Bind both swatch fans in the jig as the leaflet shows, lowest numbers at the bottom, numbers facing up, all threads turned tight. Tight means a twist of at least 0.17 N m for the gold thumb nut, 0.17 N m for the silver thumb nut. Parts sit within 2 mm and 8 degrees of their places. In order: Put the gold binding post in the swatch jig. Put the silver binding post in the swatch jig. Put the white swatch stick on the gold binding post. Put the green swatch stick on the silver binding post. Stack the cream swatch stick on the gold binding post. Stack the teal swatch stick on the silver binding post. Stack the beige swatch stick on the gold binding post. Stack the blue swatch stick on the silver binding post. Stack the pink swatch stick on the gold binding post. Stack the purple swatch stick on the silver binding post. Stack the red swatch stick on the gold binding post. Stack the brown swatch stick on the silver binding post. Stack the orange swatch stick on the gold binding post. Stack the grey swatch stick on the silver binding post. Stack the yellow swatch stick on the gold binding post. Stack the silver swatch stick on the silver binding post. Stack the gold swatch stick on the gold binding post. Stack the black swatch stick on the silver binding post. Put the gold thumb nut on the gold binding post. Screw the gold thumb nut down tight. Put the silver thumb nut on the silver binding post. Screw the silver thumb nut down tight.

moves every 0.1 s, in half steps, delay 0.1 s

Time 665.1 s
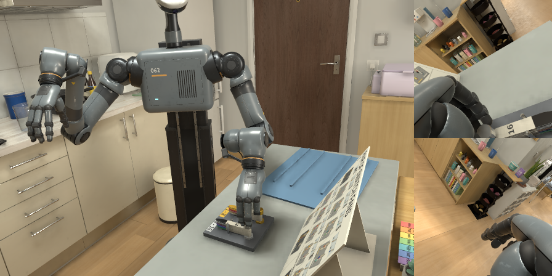C520 R383566478500600500490500401096t517487622i529606623m506607625r482607621e365591551 L518630441501600500525500597016t517470623i525438625m506438624r487458557e546607547

L504504493t502487496
L502506494
L499506496t501488497
L499504497
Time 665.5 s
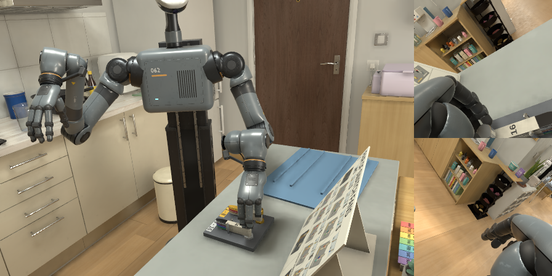C520 R383566478500600500490500401096t517487622i529606623m506607625r482607621e365591551 L518631440501600500525500597015t517470623i525438625m506438624r487458557e546607546

L501502498t501487496
L503504499
L502504501
L501504503t502488497
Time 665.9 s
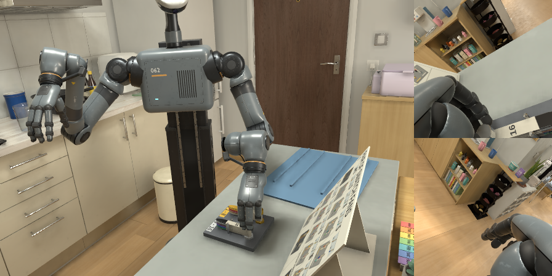C520 R383566478500600500490500401096t517487622i529606623m506607625r482607621e365591551 L518632440500600500525500597015t516470623i525438625m506438624r487458557e546607546

Lt502487497m500506498
Lt502486496i499508497
hold
Lt502487497
hold
L501500498t502486496
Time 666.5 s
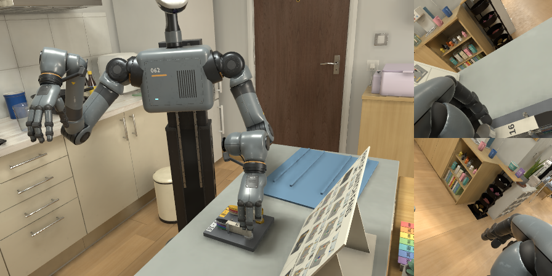C520 R383566478500600500490500401096t517487622i529606623m506607625r482607621e365591551 L518632440500600500525500597015t517470623i525438625m506438625r487458557e546607546

L499498497
L497498495
L495496494t501487496i499507498
hold
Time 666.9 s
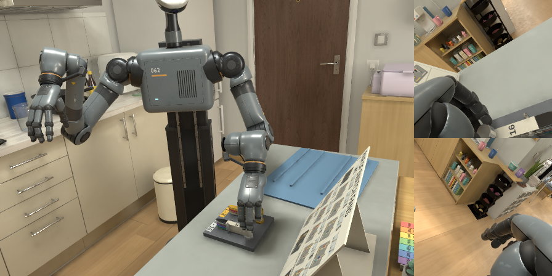C520 R383566478500600500490500401096t517487622i529606623m506607625r482607621e365591551 L518632440501600500525500597015t517470623i525438624m506438625r487458557e546607546

L499498497
hold
hold
hold
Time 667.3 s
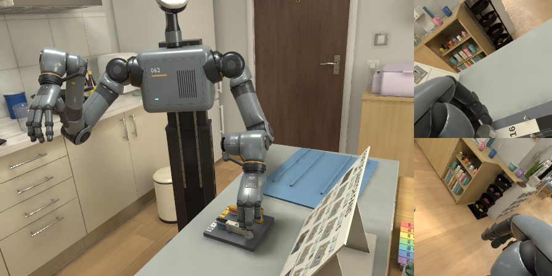C520 R383566478500600500490500401096t517487622i529606623m506607625r482607621e365591551 L518632439501600500525500597016t516470623i525438625m506438625r487458557e545607545

L501500503t502486496i499508498m500507497
L503502505
L503504503
L503504503
hold
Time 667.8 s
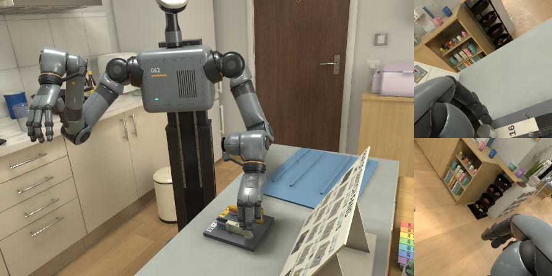C520 R383566478500600500490500401096t517487622i529606623m506607625r482607621e365591551 L518632440500600500525500597015t517470623i525438625m506438625r487458557e546607546

L502502501t502488497m500506498
hold
hold
L500502500500530500500i500507498m500505498
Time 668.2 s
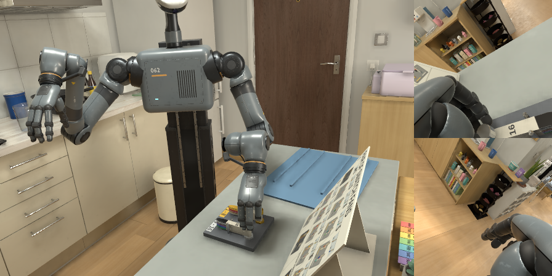C520 R383566478500600500490500401096t517487622i529606623m506607625r482607621e365591551 L518632440500600500525500597015t517470623i525438625m506438625r487458557e546607546

L499502502500558500500t501489497
L502502501502570501500e540474473
L502502501502572501500i500506498
L499502502500574500500
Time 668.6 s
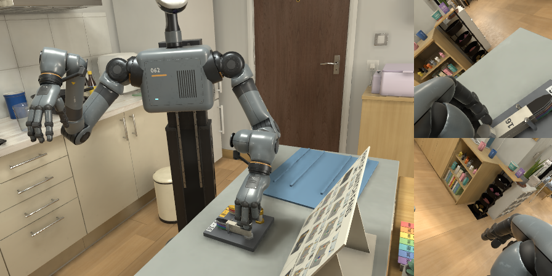C520 R383566478500600500490500401096t517487622i529606623m506607625r482607621e365591551 L518632440501600500556500583015t517470623i525438625m506438625r487458557e552604543

L499502502500568500500
L500502500501542503500t501488497i499507498
L500500500501514503500t501487497i499508498m500505498
hold
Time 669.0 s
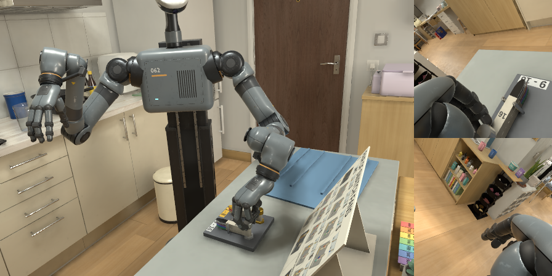C520 R383566478500600500490500401096t517487622i529606623m506607625r482607621e365591551 L518632440501600499586500552015t517470623i525437625m506438625r487458557e557597535

hold
L500502500500524500500t500489497i500507498
L502502501501550498500t500490497i500506498m500504498
L503502499501558498500t500491498
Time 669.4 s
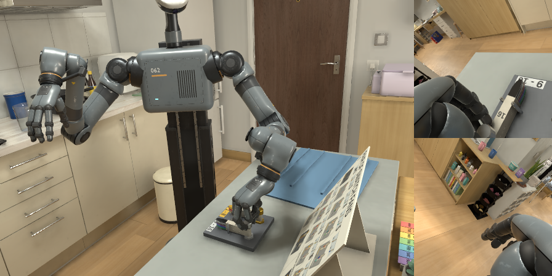C520 R383566478500600500490500401096t517487622i529606623m506607625r482607621e365591551 L518632440500600500588500548015t517470623i525438625m506438625r487458557e558596534

L501502498500558500500t500492498i500505499m500503499
L502502501500558500500t500491498i500506499m500503499
L504502501500558500500t501489497i500506498
L502502501500558500500t501490497m500504498
